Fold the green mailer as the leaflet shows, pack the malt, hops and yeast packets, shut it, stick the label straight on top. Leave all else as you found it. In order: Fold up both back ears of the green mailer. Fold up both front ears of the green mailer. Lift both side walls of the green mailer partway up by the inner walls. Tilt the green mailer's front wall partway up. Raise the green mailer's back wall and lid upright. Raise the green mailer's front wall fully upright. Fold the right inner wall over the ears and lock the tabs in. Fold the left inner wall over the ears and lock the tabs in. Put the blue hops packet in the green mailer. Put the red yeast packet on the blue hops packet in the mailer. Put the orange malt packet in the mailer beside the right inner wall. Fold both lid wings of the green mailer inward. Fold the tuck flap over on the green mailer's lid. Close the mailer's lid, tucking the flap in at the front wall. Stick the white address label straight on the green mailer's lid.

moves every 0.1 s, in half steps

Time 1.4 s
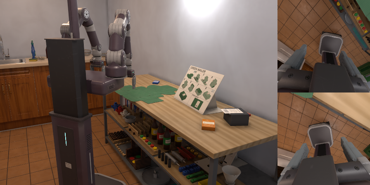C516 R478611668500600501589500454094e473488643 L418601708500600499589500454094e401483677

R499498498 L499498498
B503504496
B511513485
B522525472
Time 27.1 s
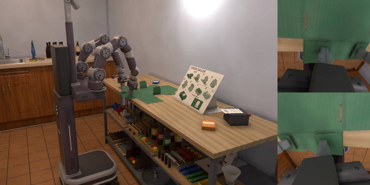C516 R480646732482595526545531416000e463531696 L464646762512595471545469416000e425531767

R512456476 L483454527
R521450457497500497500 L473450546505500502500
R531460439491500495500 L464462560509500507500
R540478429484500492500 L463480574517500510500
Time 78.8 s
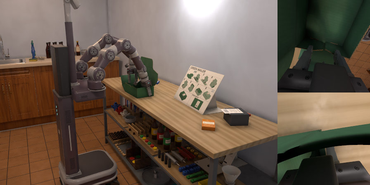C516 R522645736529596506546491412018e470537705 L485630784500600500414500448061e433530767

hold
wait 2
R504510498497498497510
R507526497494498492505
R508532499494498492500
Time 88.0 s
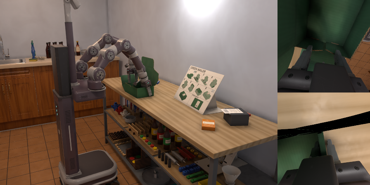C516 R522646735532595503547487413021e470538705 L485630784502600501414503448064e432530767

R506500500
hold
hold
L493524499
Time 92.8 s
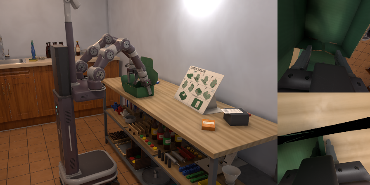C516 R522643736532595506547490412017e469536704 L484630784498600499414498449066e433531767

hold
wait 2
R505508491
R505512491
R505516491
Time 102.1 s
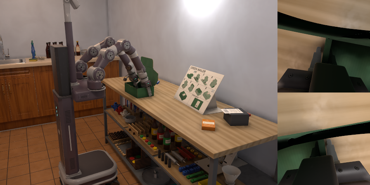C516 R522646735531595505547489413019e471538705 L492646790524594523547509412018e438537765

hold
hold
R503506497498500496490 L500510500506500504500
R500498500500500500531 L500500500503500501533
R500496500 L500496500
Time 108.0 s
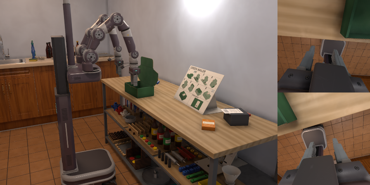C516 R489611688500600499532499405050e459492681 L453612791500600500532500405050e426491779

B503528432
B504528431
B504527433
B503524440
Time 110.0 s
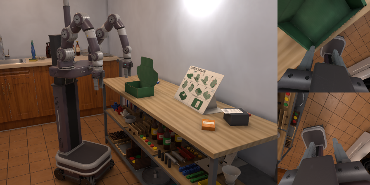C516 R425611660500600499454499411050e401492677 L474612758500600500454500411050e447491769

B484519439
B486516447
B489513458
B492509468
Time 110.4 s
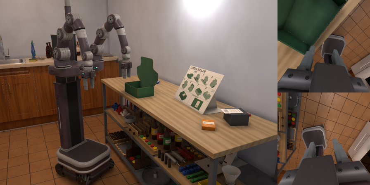C516 R409611661500600499441499419050e386492682 L472612750500600500441500419050e447491765

B495505481
B497502491
B497504490
B494508479
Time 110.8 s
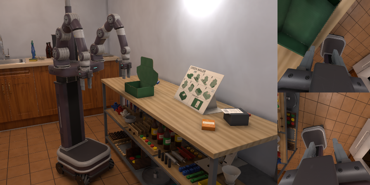C516 R404612661500600500438499422050e382492684 L471612747500600500438500422050e447491764

B489513464
B485518451
B482522440
B480525434
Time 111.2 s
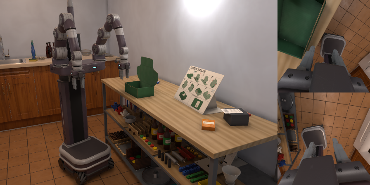C516 R387611668500600499426499433050e370491692 L467612742500600500426500433050e446490762

B479526431
B479526430
B480525434
B482522440
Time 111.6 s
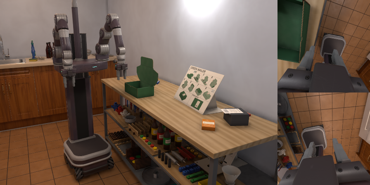C516 R368611680500600499414499449050e356492707 L461612736500600500414500450050e445491760

B485518449
B489514462
R497500499502500499500 B493509476
hold
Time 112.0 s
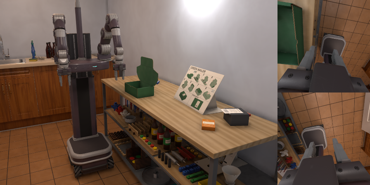C516 R359611687500600500409500459050e349492716 L458612733500600500409500459050e444491758

hold
hold
hold
hold
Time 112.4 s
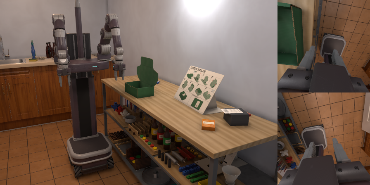C516 R359611686500600500409500458050e349492716 L458612733500600500409500459050e444491758

hold
hold
hold
L502496542502484499537
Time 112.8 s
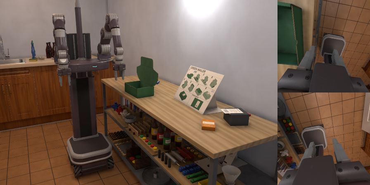C516 R359611686500600500409500458050e349492716 L458612734500600500410500457050e444491758

L504494583504470498500
L505494595506466500500
L507494595510466502500
Re499500498 L506494593512466504500e510494546
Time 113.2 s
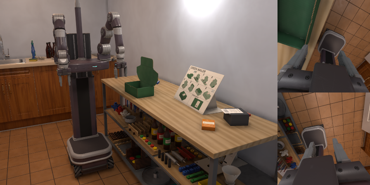C516 R359611687500600500409500458050e349492716 L460610754499600505424502435087e446487767

Re500500496 L505494591513466505500e507496549
L506494593512466504500
L507492596510464504500
L506492597507464506500
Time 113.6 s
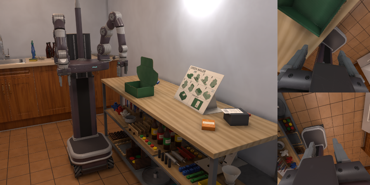C516 R359611687500600500409500458050e349491716 L461609775492599511444504417087e449486778

L506494597504464505500
L505494595503466503500
L506492597502466504500
L506492597498464501500
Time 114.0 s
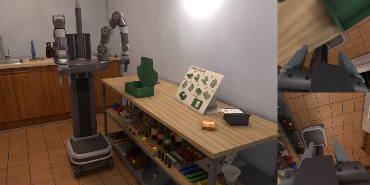C516 R359611687500600500409500458050e349492716 L462608795486599507468502405087e453484792

L506494593497464499500
L511494590498464496500
L518494586501466491500
L528496579502466490500
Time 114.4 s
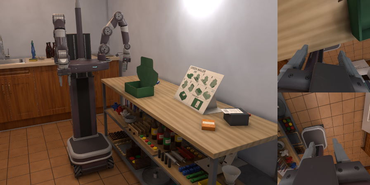C516 R359611687500600500409500458050e349492716 L466608814489599501494500400087e453484808

L537498573504466490500
L546500565509466490500
L557502559511466489500
L564504551510466487500
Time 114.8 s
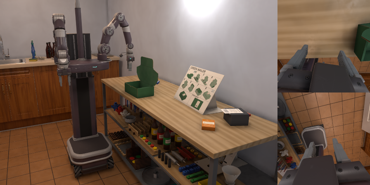C516 R359611687500600500409500458050e349492716 L477609828496600504521504402087e455486815

L569504547510468487500
L572506544510468487500
L576508542509468485500
L577508540509468485500
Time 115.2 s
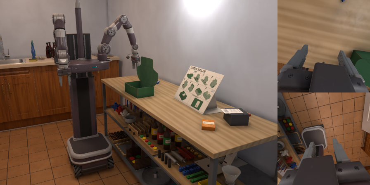C516 R359611687500600500409500458050e349492716 L493611837504599510545507411087e461491819

L576508538507466486500
L576514538507466486500
L575518536507468486500
L578524533505466487500
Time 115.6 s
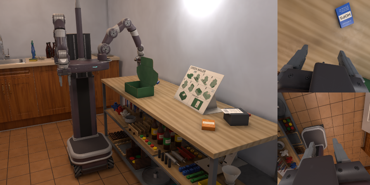C516 R359611687500600500409500458050e349492716 L510615845509598517567506426087e469498821

L578530531504466490500
L579538528502466490500
L580542525501464491500
L576544523501464493500
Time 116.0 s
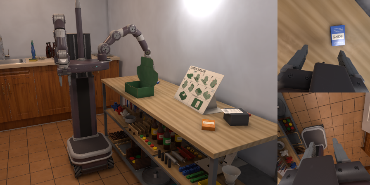C516 R359611687500600500409500458050e349492716 L528624851509598520585503447087e480511824

L576546521501464493500
L578548522501464493500
L574544521501468493500
L544528512500480496500
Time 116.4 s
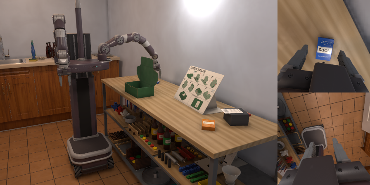C516 R359611687500600500409500458050e349492716 L543634855506597523595501470087e490530825

hold
hold
hold
hold
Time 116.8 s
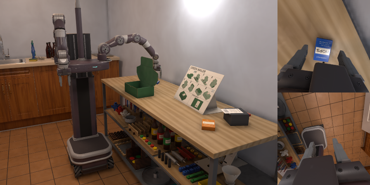C516 R359611687500600500409500458050e349492716 L544634855507597523596500471087e491532825

hold
L498524494502500499495
L495546487
L495550489500502500495
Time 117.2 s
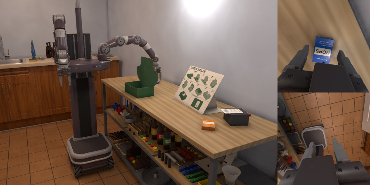C516 R359611687500600500409500458050e349492716 L544641854507597523596500471077e492536825

L497542497
L496534500
L498520501
L498508501
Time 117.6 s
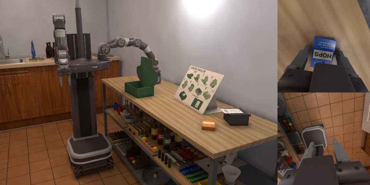C516 R359611687500600500409500458050e349492716 L544648853507597523595501470077e493542825

hold
L497498499499500498497
L498498501499500498495
hold
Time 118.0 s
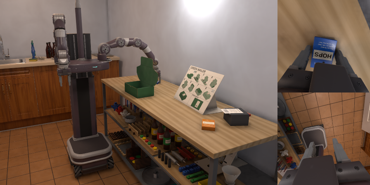C516 R359611687500600500409500458050e349492716 L544648854508597523595500470072e493542825

L498496501500500500495
hold
L497498499500500500495
hold
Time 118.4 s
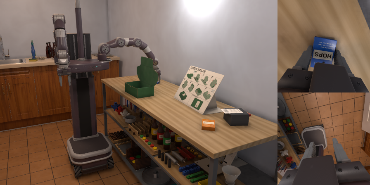C516 R359611687500600500409500458050e349492716 L544648853507597523595500470062e493542825

L498498501500500500495
hold
L498498501500500500495
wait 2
L497498499500500500505
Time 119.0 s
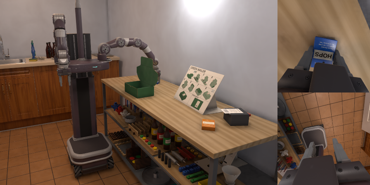C516 R359611687500600500409500458050e349492716 L544648853507597523595500470057e493542825

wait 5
L497496499
hold
hold
hold
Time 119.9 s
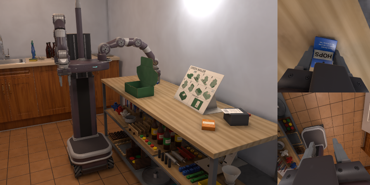C516 R359611687500600500409500458050e349492716 L543648853507597523595500470056e493542825

L496478502
L496456500
L490436498
L479422496500502500500
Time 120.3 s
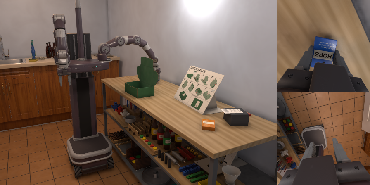C516 R359611687500600500409500458050e349492716 L543642853507597523595500470056e492534824

L453424491500508500500
L429436486501512502500
L419440482499514503500
L414444479499514503500
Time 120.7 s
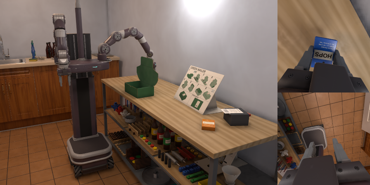C516 R359611687500600500409500458050e349492716 L530625850510597523592499462056e483515823

L411448478499514503500
L409452475498514505500
L408458471497514508500
L406464465494516511500
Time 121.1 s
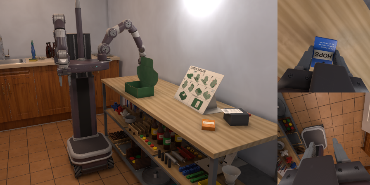C516 R359611687500600500409500458050e349492716 L510614844510597521588501452056e469499819

L405474459493516516500
L404480457493516516500
L405484453492516516500
L403488449492514516500
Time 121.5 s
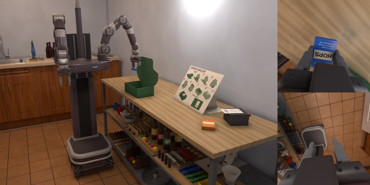C516 R359611687500600500409500458050e349492716 L490610835502599515580507441056e459490815

L406490446492516516500
L412494439492518516500
L436500425496518517500
L463506411502520514500
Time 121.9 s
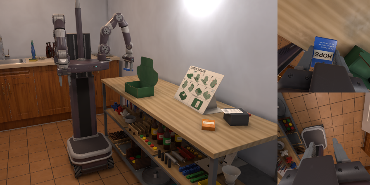C516 R359611687500600500409500458050e349492716 L472608821492599512571514431056e453486809

L495514405508520508500
L524520406509518501500e531520433
L538522409505518496500e533522432
L546522412502518490500e527520435
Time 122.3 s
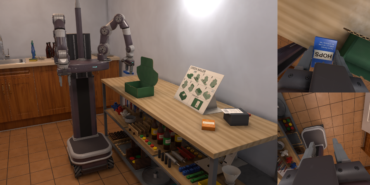C516 R359611687500600500409500458050e349492716 L475612801492598520560521422056e458490793

L548520411500516485500e518522439
Re498502501 L549520408497516482500e506526446
L547520409492516480500
L547524414488514477500
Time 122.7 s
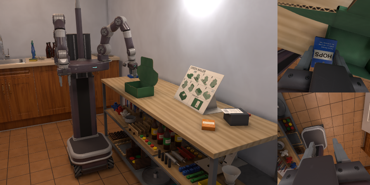C516 R359611687500600500409500458050e349492716 L486617781507598520552513416056e459496781

L543536430486512477500
L537552448488510481500
L526564474493506488500
L514570497
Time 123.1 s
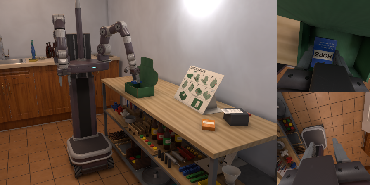C516 R359611687500600500409500458050e349492716 L494628770521597512547501412056e460507776

L506568504
L503562503
L501552502
L498544501
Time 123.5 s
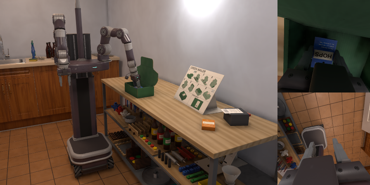C516 R359611687500600500409500458050e349492716 L496642770521597512547501412056e463521775

L498532501
L498520501
hold
hold
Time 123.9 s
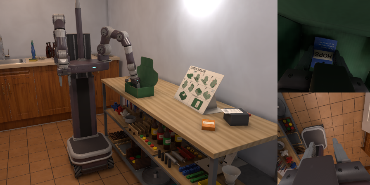C516 R359611687500600500409500458050e349492716 L495647770522597512547500412057e463526775

hold
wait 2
L498498501500500500515
hold
hold
